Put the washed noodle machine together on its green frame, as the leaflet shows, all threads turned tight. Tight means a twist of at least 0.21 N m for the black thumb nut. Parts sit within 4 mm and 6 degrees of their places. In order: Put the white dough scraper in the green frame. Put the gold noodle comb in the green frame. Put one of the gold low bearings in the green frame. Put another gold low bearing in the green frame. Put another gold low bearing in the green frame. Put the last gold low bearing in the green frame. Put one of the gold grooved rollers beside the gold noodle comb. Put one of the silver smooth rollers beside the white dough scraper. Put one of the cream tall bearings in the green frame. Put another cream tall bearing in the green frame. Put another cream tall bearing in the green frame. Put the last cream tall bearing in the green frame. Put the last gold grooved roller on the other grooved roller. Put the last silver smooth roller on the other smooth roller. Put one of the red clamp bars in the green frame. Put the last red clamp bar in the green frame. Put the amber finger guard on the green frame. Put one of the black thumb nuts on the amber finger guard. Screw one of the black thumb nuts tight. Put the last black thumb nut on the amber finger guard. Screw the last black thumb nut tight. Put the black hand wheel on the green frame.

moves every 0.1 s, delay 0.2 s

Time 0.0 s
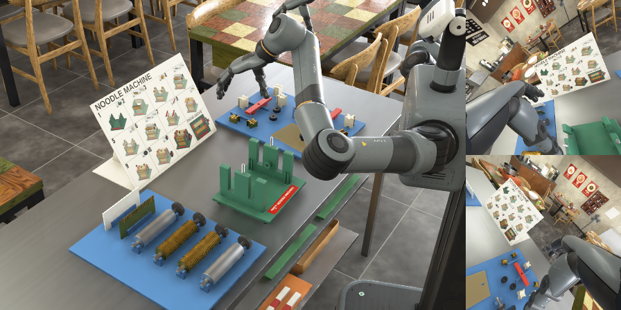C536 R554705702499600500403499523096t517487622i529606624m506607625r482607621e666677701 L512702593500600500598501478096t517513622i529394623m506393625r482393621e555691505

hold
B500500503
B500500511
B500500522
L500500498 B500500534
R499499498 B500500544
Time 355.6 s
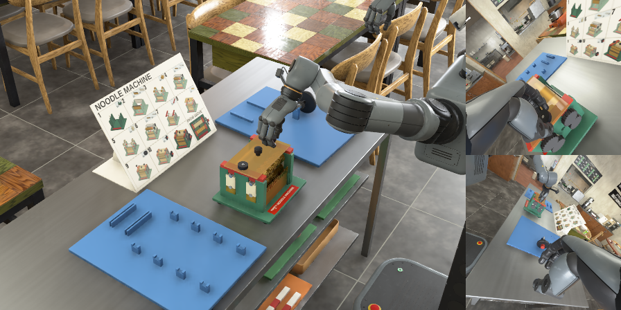C536 R638724746500600500417500444031t517523623i526570625m506570625r485570621e731690718 L532752613501600502576498565024t517474624i525434624m506434625r486434621e572686541

L500502499501548500500t502476492i499514496m500506497
L500501499501553501500t501479493i499511496
L500501499501555501500i499512496r500502500
L500501500501554501500t501481494i499511497
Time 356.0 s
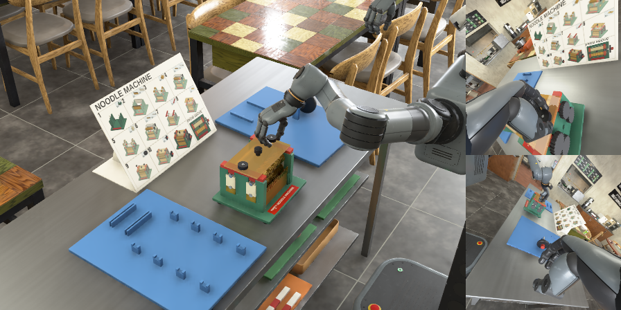C536 R638724746500600500417500444031t517523623i526570625m506570625r485570621e731690718 L533752613501600502599498513020t518472623i525436624m506434624r486438621e579690529

L499500499501551501500
L499500499501547501500t501482494
L499501499501545501500t501483495i499510497
L498501499501543501500t500485496m500505499
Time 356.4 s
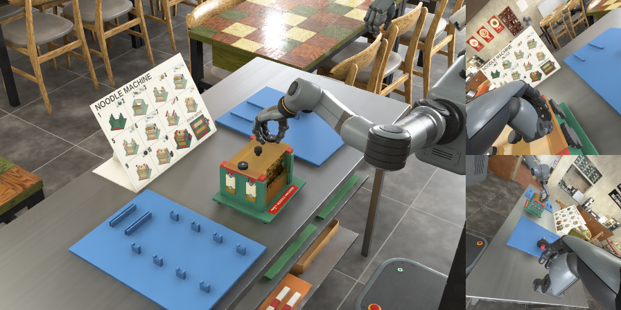C536 R638724745500600500417500444031t517523623i526570625m506570625r485570621e731690718 L533752613502600501579499439020t517472623i525435624m506434624r486440621e590694516

L498501499501542500500t500486497i499509498
L498501500501543500500t500488497i499508498m500504499
L498501500501545501500t500489497i499508498
L498501500501548501500t499490497i500507498e475487528
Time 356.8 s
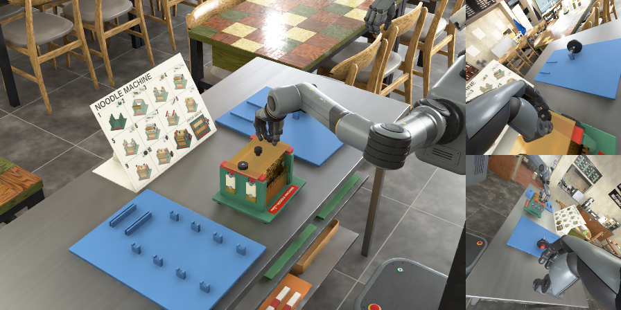C536 R639724745500600500417500444031t517523623i526570625m506570625r485570621e731690718 L533752612501600501526500404021t517472623i525435625m506434624r486440621e590694516

L498501500501552501500t499491498i500506498
L498500501501555501500t499490498i500507498
L498500501501555500500t499489497i499508498
L498500501501555500500e473497546
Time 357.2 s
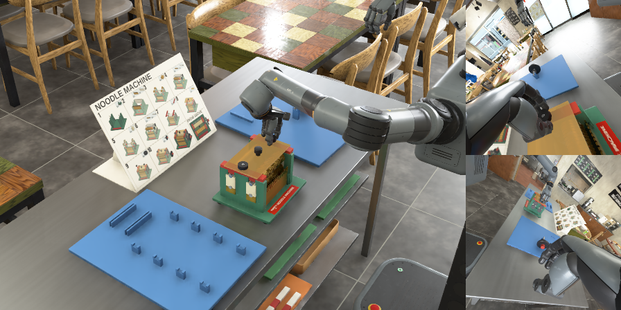C536 R638724745500600500417500444031t517523623i526570625m506570625r485570621e731690718 L533752612500600501454501411021t517472623i525435625m506434625r486440621e580689528

L499500501501555501500
L499500502501551501500t499491498i500507498
L499500502500544500500e489501531
R501500500 L500500502500527500500
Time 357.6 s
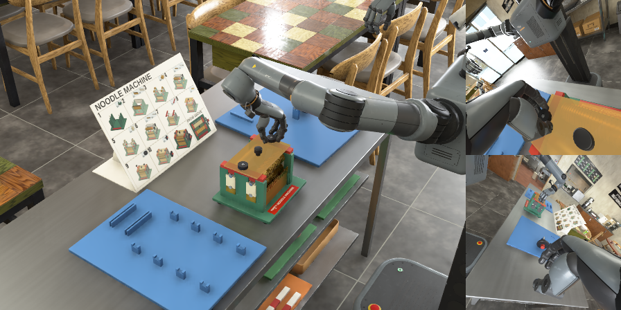C536 R638724745500600500417500444031t517523623i526570625m506570625r485570621e731689718 L533752612500600501404500473021t517472623i525435625m506433625r486440621e569688546

L500500502500511500500
hold
hold
L500498501t499493498i500506498m500504498
